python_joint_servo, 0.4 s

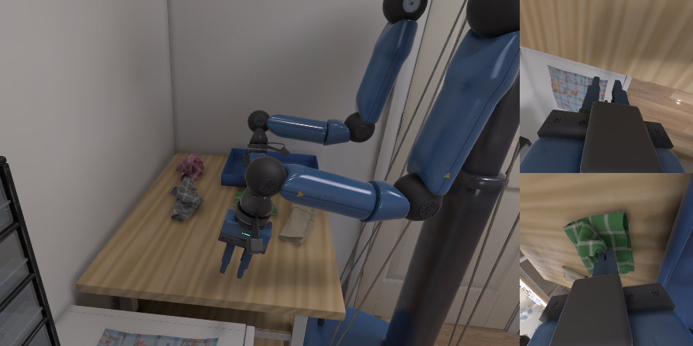R joints 3 3 92 24 -96 1, 455 -143 41, 0 40 -92, -1 -92 -40, 3. L joints 9 3 103 2 -92 -103, 502 273 87, 24 0 -97, -97 9 -24, 26. Torso joints 798. Base. Camera 480 828 583, -3 -90 -44, -100 0 6
right.servo_j([0.045, 0.053, 1.614, 0.417, -1.681, 0.009])
right.gripper.move(0.003)
left.servo_j([0.152, 0.057, 1.793, 0.033, -1.611, -1.804])
left.gripper.move(0.026)
torso.move(0.798)
base.move(0.000, 0.000, 0.000)

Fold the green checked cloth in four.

right.servo_j([0.051, 0.051, 1.610, 0.422, -1.675, -0.001])
right.gripper.move(0.004)
